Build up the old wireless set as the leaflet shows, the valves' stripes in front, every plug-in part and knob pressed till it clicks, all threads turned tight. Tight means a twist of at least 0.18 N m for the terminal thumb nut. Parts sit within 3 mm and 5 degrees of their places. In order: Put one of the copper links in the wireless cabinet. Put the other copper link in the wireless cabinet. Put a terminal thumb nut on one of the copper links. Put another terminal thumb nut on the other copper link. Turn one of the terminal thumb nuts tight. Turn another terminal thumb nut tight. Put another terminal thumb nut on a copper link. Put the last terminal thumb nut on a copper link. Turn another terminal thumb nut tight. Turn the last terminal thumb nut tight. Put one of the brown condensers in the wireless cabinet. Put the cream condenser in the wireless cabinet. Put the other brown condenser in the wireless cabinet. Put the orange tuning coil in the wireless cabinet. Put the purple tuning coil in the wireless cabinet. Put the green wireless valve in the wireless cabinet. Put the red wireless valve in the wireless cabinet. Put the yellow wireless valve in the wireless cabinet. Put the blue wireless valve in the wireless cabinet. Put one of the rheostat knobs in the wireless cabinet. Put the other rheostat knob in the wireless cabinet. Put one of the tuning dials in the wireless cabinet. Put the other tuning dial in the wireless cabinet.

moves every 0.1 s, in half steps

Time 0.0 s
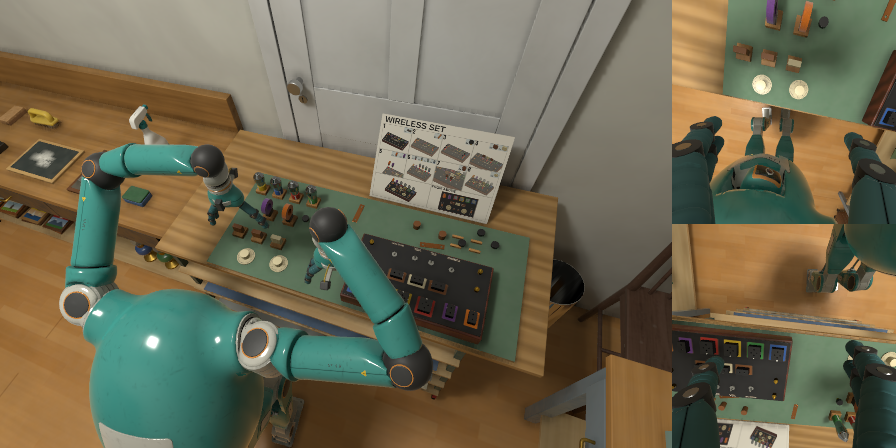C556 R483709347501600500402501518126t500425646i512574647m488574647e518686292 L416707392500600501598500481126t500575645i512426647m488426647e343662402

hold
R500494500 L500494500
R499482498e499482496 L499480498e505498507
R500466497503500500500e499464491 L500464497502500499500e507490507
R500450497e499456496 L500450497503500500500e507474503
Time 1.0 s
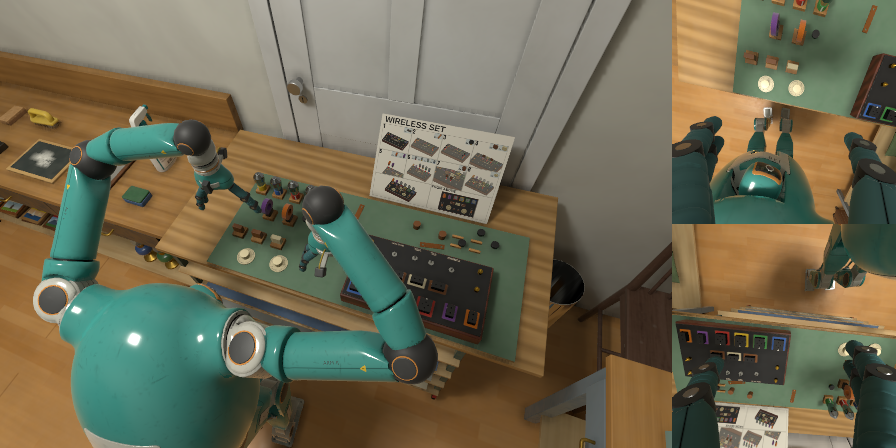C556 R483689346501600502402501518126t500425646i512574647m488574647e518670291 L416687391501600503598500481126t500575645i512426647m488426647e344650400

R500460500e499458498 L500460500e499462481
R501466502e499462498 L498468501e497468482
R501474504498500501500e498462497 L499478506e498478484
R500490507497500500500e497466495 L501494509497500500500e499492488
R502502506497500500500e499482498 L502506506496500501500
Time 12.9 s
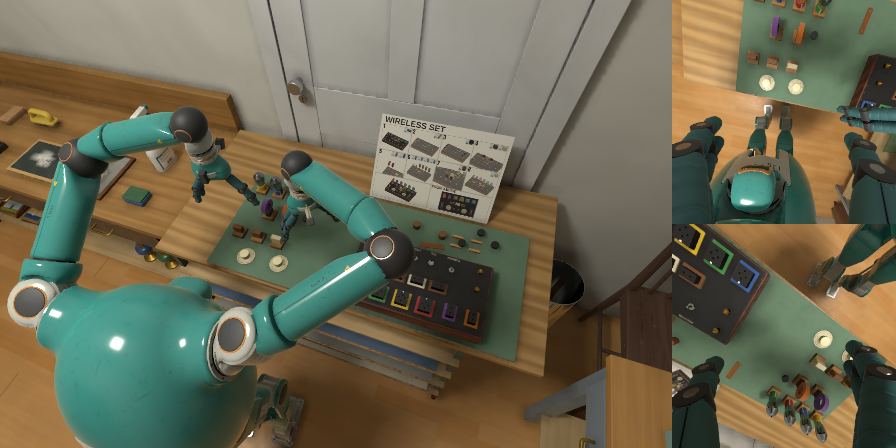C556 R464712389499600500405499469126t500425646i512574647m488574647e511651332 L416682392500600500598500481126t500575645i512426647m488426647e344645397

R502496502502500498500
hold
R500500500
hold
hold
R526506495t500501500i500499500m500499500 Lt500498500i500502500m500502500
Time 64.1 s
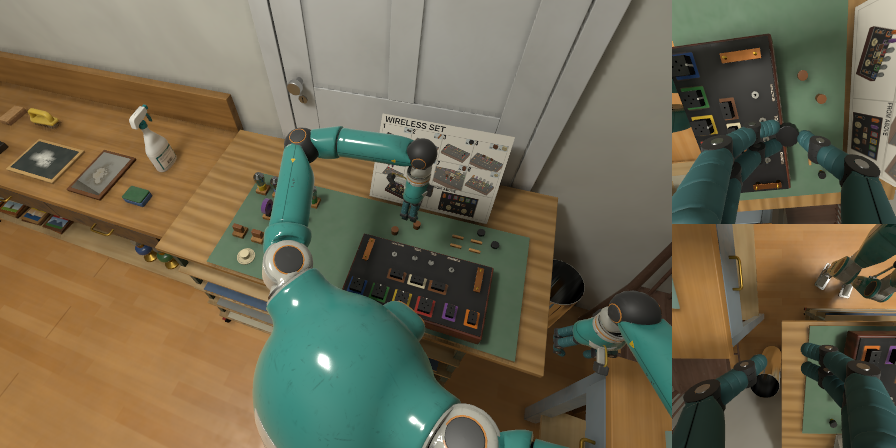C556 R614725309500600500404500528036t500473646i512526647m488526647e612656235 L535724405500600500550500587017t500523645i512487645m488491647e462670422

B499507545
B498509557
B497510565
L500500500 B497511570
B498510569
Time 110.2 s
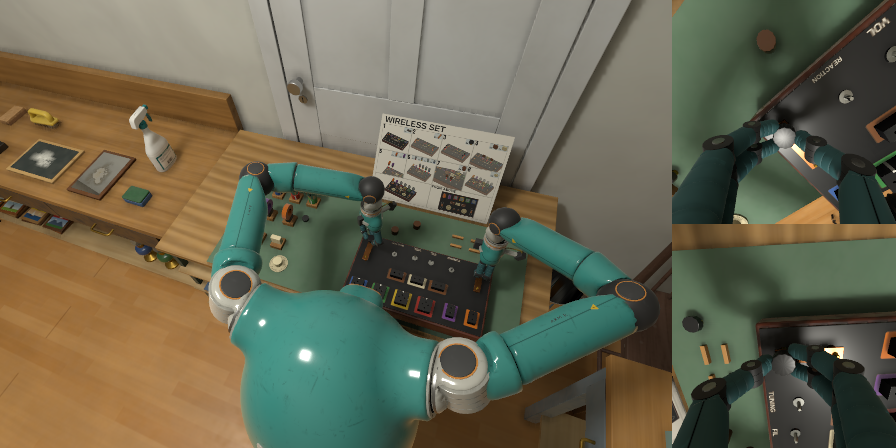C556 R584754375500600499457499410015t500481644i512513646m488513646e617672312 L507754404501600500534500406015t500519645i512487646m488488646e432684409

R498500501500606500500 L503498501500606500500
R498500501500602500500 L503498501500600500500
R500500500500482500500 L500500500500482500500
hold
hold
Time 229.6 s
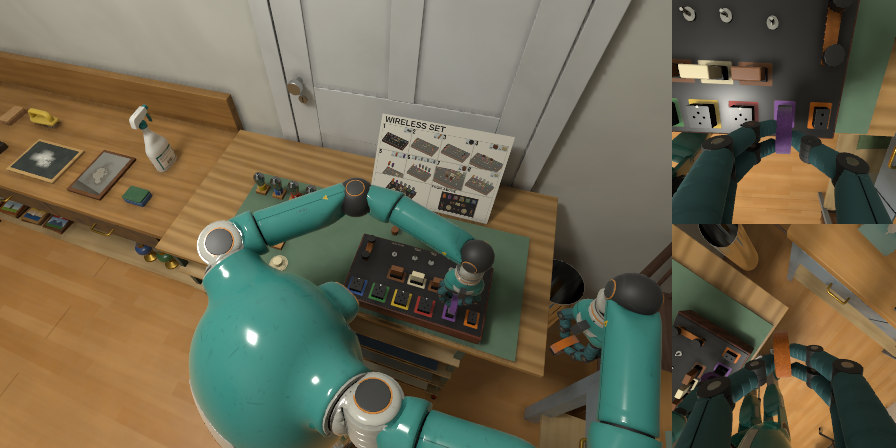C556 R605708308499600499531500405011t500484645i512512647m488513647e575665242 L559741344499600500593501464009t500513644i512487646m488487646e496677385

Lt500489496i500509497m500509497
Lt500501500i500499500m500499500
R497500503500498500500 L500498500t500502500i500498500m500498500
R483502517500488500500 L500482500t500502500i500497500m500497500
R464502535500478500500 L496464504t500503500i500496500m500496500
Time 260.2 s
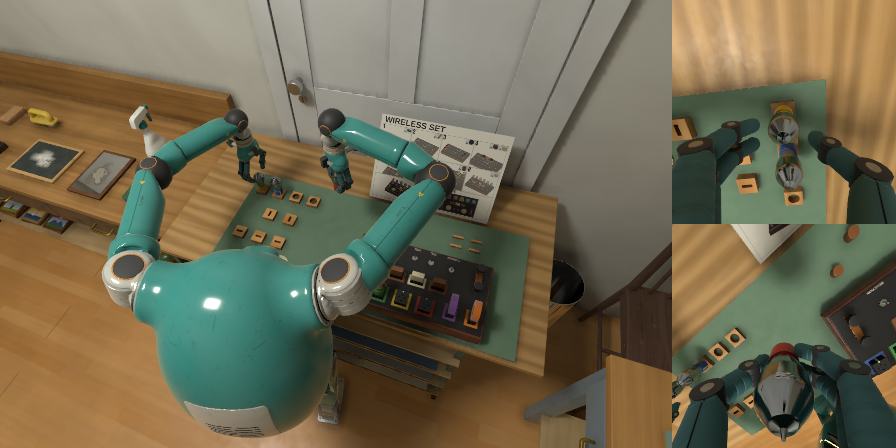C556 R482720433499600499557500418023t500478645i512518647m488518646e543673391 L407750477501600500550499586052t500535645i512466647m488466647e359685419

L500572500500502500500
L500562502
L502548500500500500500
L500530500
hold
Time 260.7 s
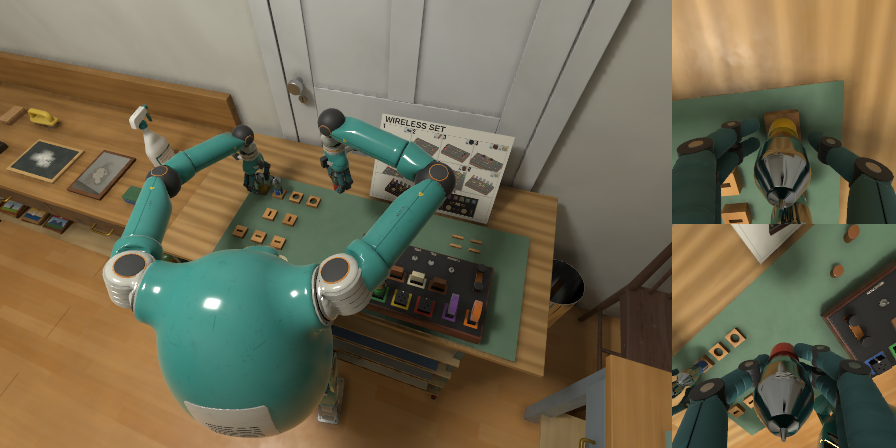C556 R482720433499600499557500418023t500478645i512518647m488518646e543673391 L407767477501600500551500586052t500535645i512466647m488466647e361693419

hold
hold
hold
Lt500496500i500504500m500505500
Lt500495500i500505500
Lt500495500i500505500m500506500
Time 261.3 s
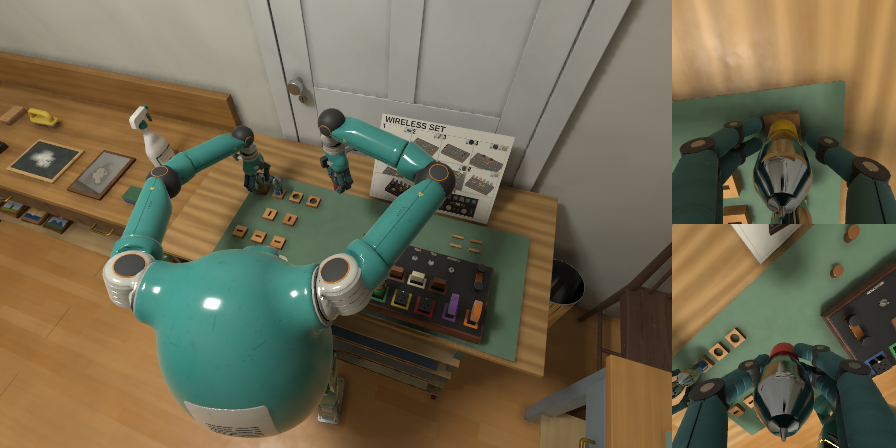C556 R482720433499600499557500418023t500478645i512518647m488518646e543673391 L407767477501600500551500586045t500531646i512469647m488470647e361693419

Lt500495500i500505500m500506500
Lt500495500i500505500m500506500
Lt500495500i500505500m500506500
Lt500495500i500505500m500506500
Lt500495500i500505500m500506500
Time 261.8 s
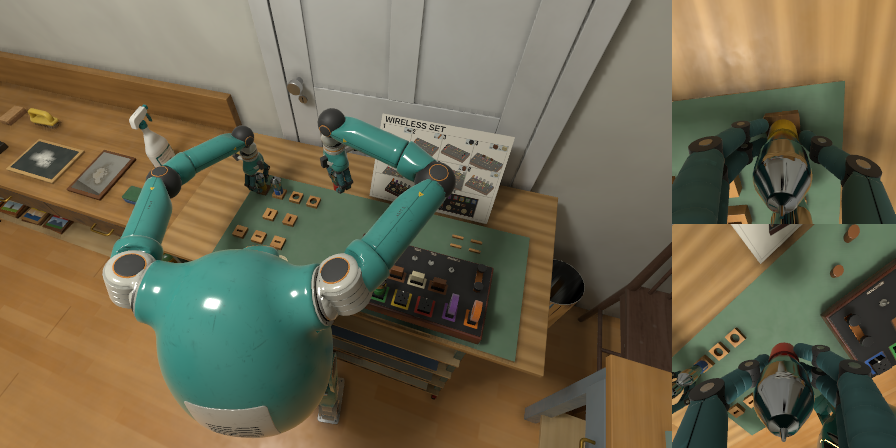C556 R482720433499600499557500418023t500478645i512518647m488518646e543673391 L407767477501600500551500586030t500524645i512476647m488478647e361693419

Lt500495500i500505500m500506500
Lt500498500i500505500m500501499
Lt500501500i500505500m500501499
Li500505500
Lt500496499i500501499m500503499
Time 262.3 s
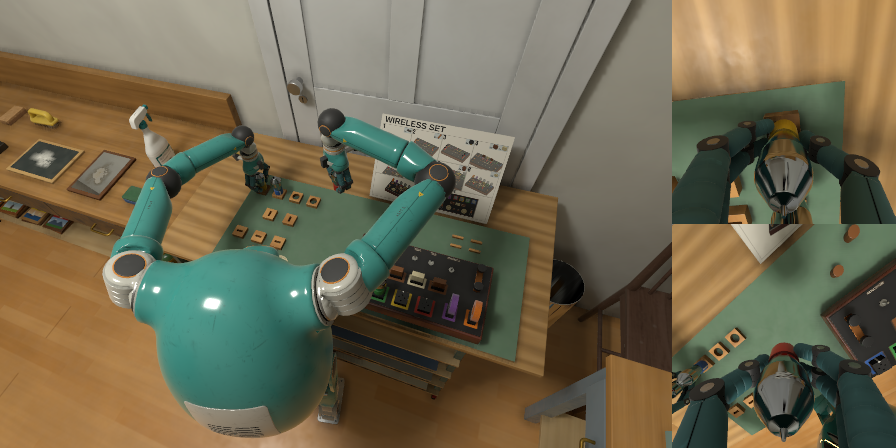C556 R482720433499600499557500418023t500478645i512518647m488518646e543673391 L407767477501600500551500586027t500524646i512481647m488479647e361693419

Lt500490497i500503498m500507498
L500498500i500503498
L500484500t500490497i500506498m500508498
L500466498i500507498
L499452490m500509498
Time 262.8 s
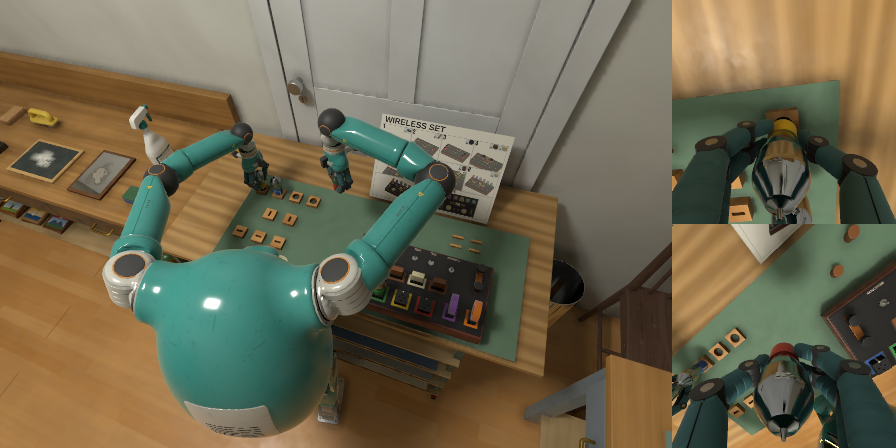C556 R482720433499600499557500418023t500478645i512518647m488518646e543673391 L407762476501600500551500586024t500521645i512481646m488480647e360691419

L499448476t500490497e470462498
L497456452m500509497
L496466430i500507498
L496482426t500489496m500510497
L496490434t500488496i500508498m500511497
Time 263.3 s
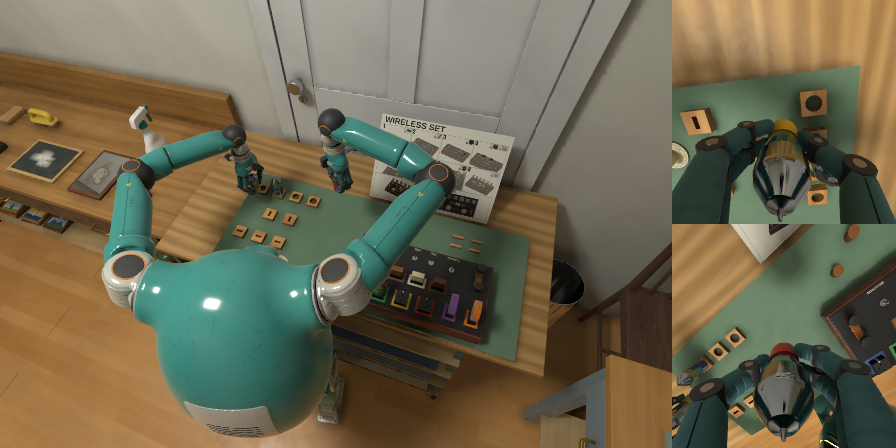C556 R482720433499600499557500418023t500478645i512518647m488518646e543673391 L406753461501600501551499586023t500521645i512482646m488480647e348683416

L497498444t500487495i500509497m500511496
L498500456500500502500
L499500476
L500498494498500500500
L500500500
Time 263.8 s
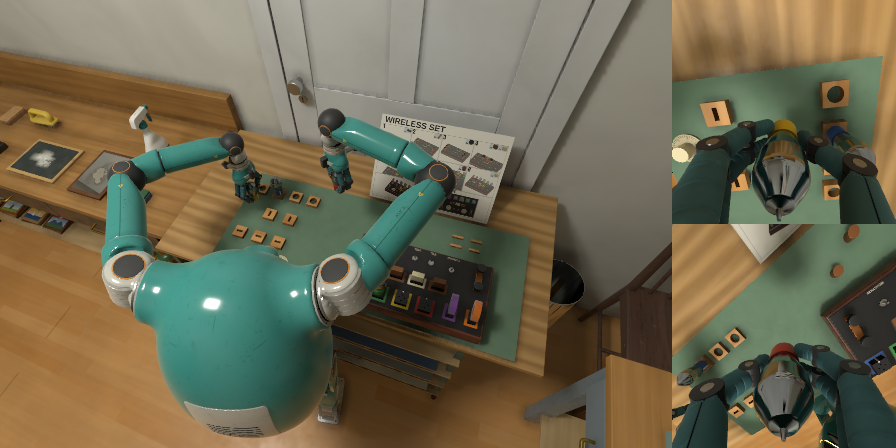C556 R482720433499600499557500418023t500478645i512518647m488518646e543673391 L405753454500600501551499586023t500521645i512482646m488480647e342682415

hold
hold
hold
Rt500513495m500492498 B499498497
B494493488
B488485477
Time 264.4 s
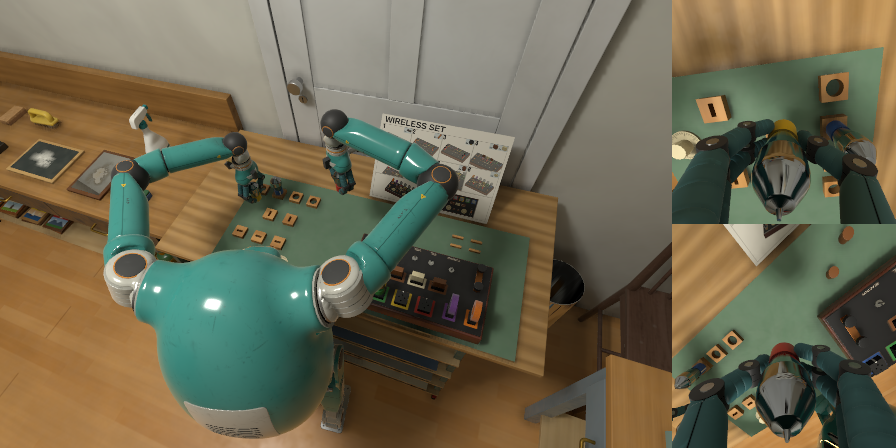C556 R485720431500600499555499416023t500478645i512519647m488519647e545673389 L410754453501600500553500585023t500521645i512482646m488480647e344682415

B482478466
B478473457
B475470451
B473469449
B474470450
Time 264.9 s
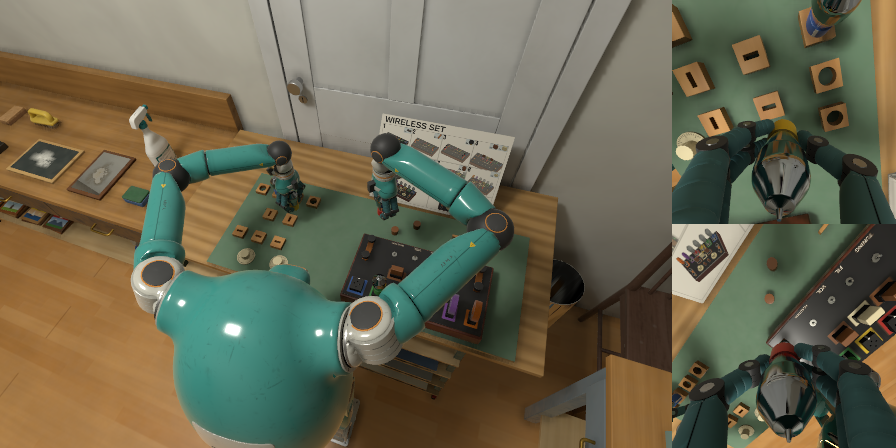C556 R517720405499600500540500408023t500479645i512519647m488519647e566673356 L446753440500600500566500575023t500521645i512482646m488480647e373682414

B476472454
B480477461
B486483471
B492490483
hold
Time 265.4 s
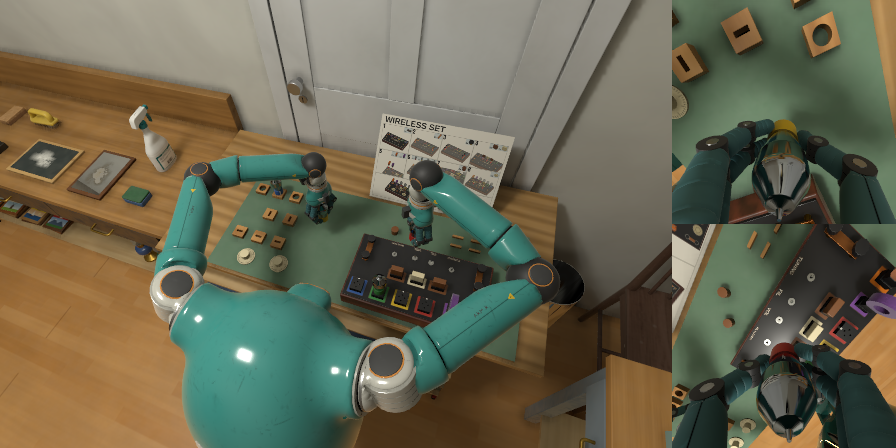C556 R535720385499600500529500404023t500479645i512519647m488519647e580673327 L468753428500600500574500567023t500521645i512482646m488480647e395682410

hold
hold
hold
hold
hold
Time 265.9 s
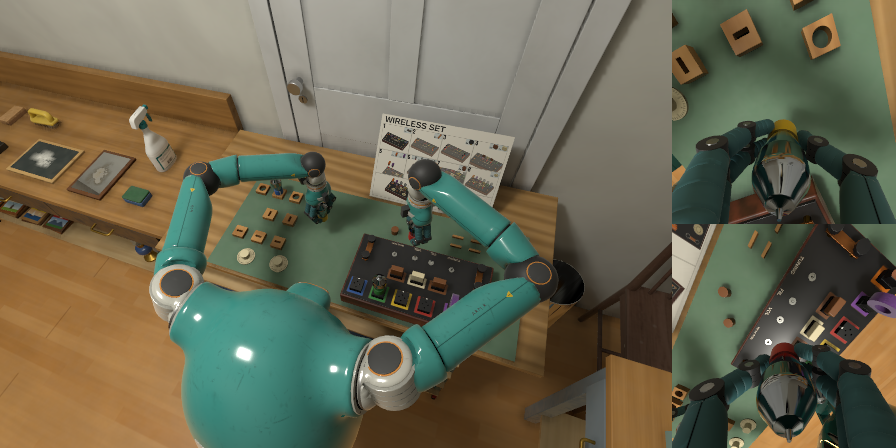C556 R534720386499600500529500404023t500479645i512519647m488519647e579673327 L467753428500600500574500567023t500521645i512482646m488480647e395682410

hold
hold
R528500489 L503474497500516500500
R557500476 L509446490500534500500
R580498468 L521430475500546500500
R595500462 L531428458500554500500
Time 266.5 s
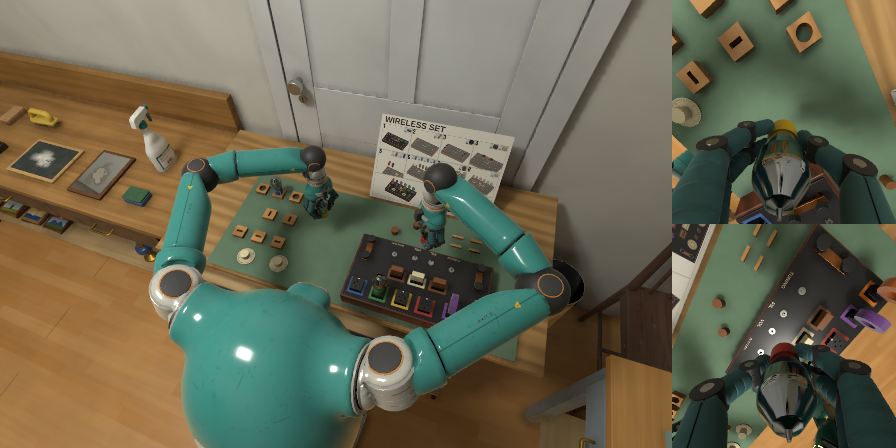C556 R544720382499600500530500404023t500479645i512519647m488519647e584673319 L469744426500600500587500550023t500521645i512482646m488480646e396678410

R610500458 L548432439500564500500
R617500454 L560442426500568500500
R619500453499500498500 L570454414500572500500
R615500455 L573466409500574500500
R600500460 L574476408498574501500
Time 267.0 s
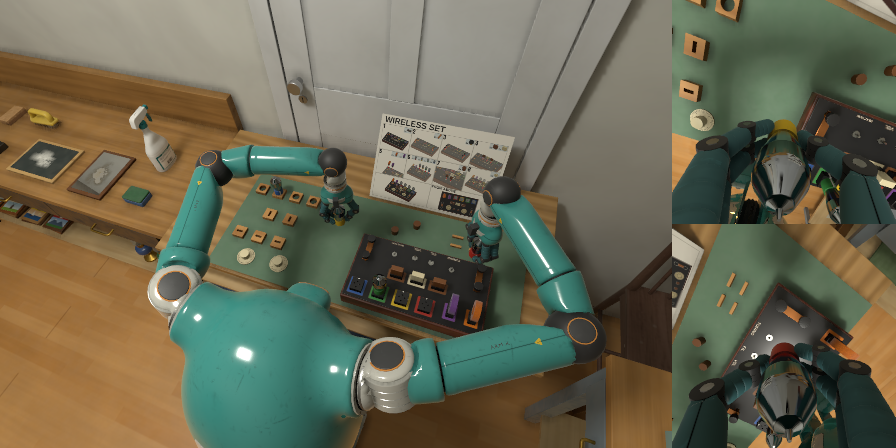C556 R572720371499600499529500404023t500479645i512519647m488519647e589670297 L484730408501600501600499494023t500521645i512482646m488480646e410671409

R585500466 L574482406498572501500
R569500472 L576488405500572500500
R552500480 L576492407500574500500
R528500489 L577496405499574498500
L577500405499574498500t500488496m500512496
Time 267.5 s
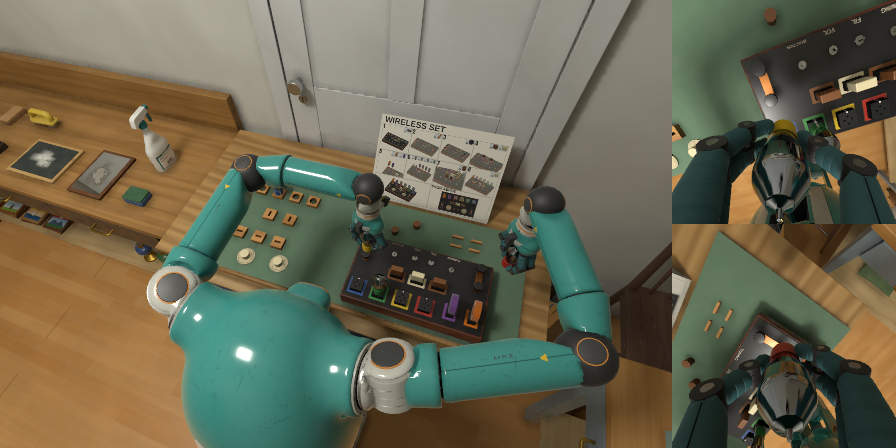C556 R592720363499600499529500404023t500479645i512519647m488519647e590669289 L506726380500600500568500427023t500521645i512482646m488480646e434670402

Rt500512496i500489496m500490497 L576506405499572498500
L574516406499574498500
L565534418499570498500
L554554433500564500500
L531568463499544498500
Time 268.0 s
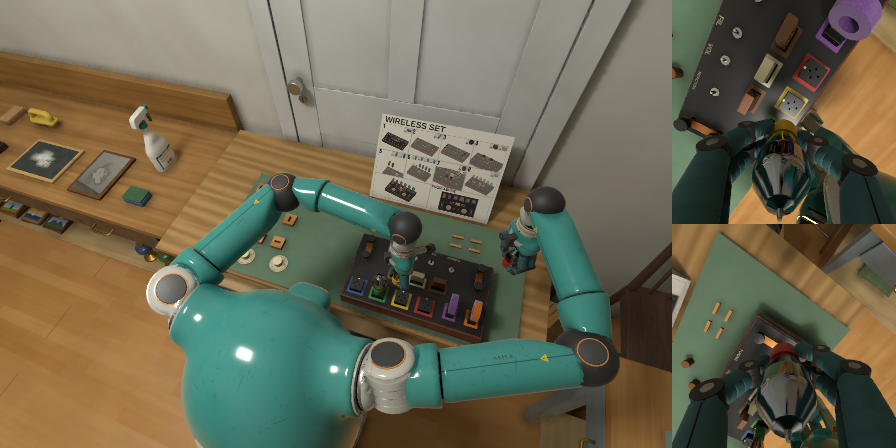C556 R592720363500600499529500404023t500478645i512519647m488519647e590669289 L524733357500600500510500400023t500521645i512482646m488480646e455675387

L511574485499524498500
L502564499499510498500
L499548503
L498526501
L500508500
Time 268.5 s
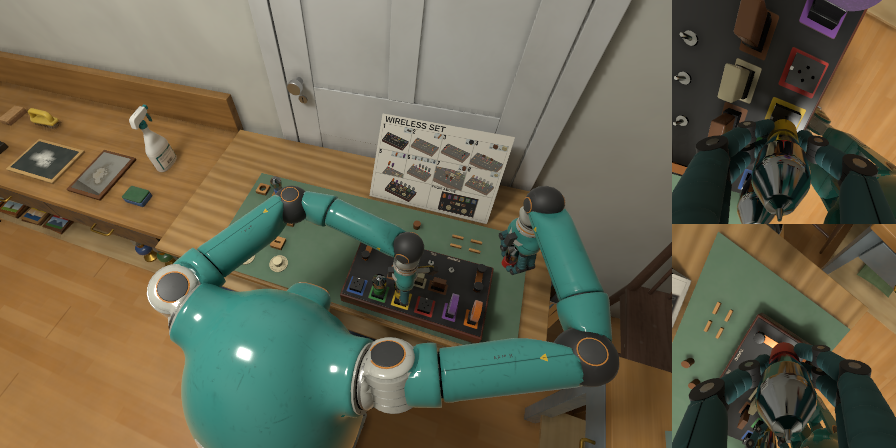C556 R592720363500600499529500404023t500478645i512519647m488518647e590669289 L525748355501600499498499400023t500521645i512482646m488480646e457683386

hold
L500500500
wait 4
R498500501
hold
hold
R500500500
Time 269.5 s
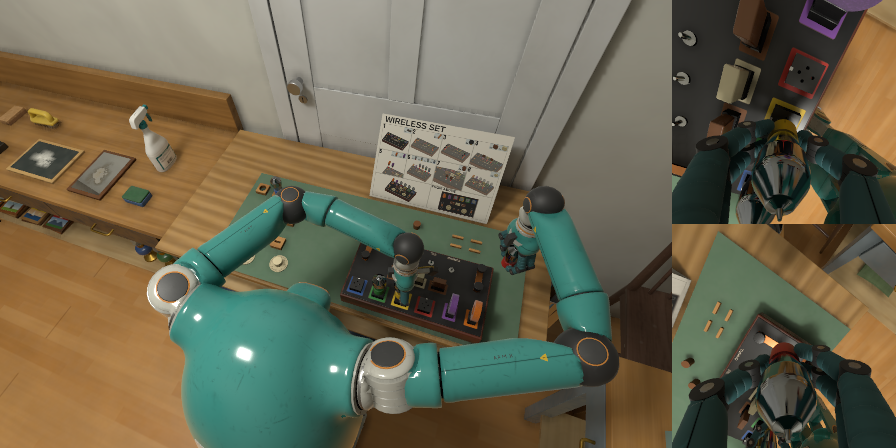C556 R591720364500600499529500404023t500478645i512519647m488518647e590669289 L525748355501600499498499400023t500521645i512482646m488480646e457683386

L502502499503500501500
L504504499504500500500
L504506499504500500500
L503508501
L501510502
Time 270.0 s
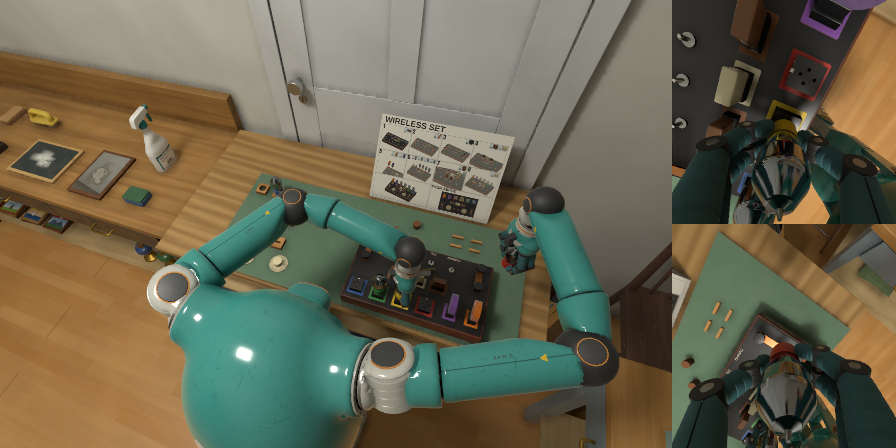C556 R591720363500600499529500404023t500478645i512519647m488518647e590669289 L526749354500600502498502400023t500521645i512482646m488480646e458683385

L500510500
L500510500
L500512500
L500512500
hold
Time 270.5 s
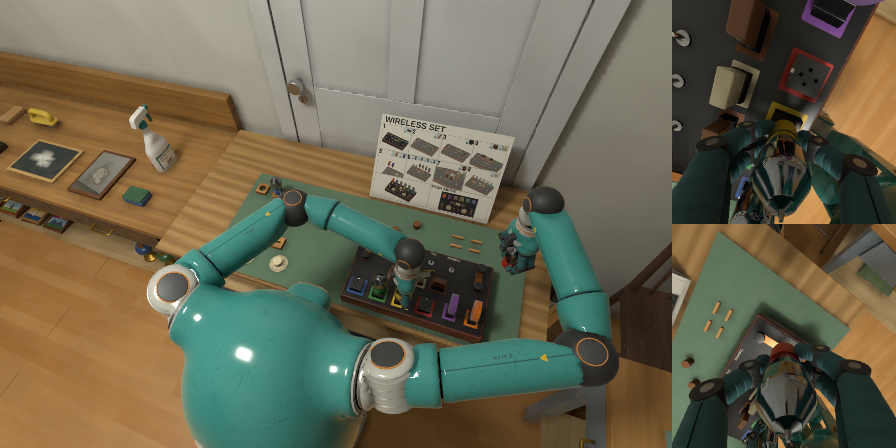C556 R591720363500600499529500404023t500478645i512519647m488518647e590669289 L526752354501600502498502400023t500521645i512482646m488480646e458684385

L500496500
hold
hold
Li500507498m500512496
hold
hold
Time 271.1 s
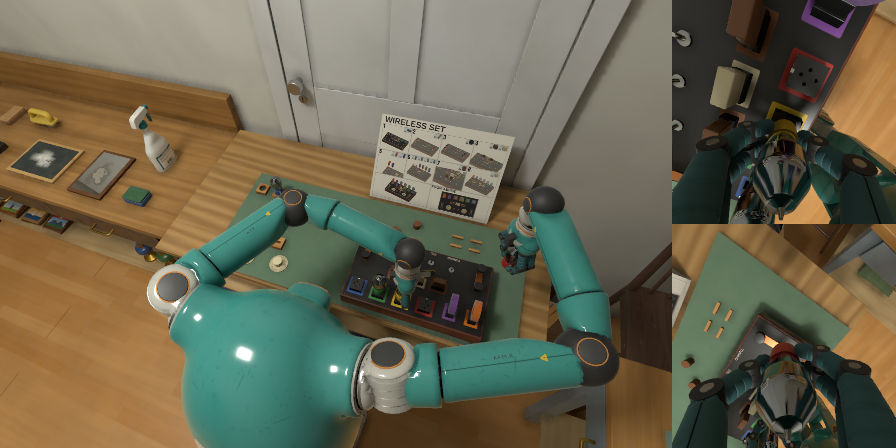C556 R591720364500600499529500404023t500478645i512519647m488518647e590669289 L526751354500600502498502400023t500521645i512482646m488480646e458684385

L498502501t500480492i500514495m500518493
L498506501t500471485i500521491m500526488
L500510500t500470485i500522491
L500514500m500526488
L498516501
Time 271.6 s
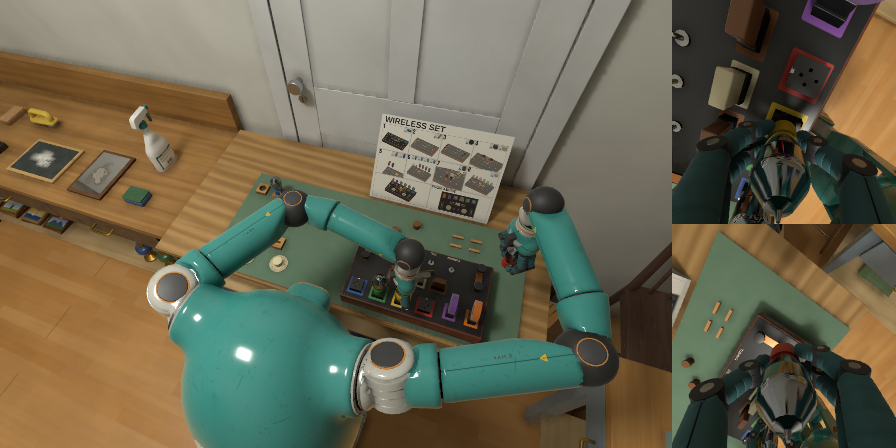C556 R591720363500600499529500404023t500478645i512519647m488518647e590669289 L526752354501600502498502400021t500520645i512483646m488481646e458684385

L498520501
L498522501
L498526501
L501524502t500471485i500522490m500524490
L498526501
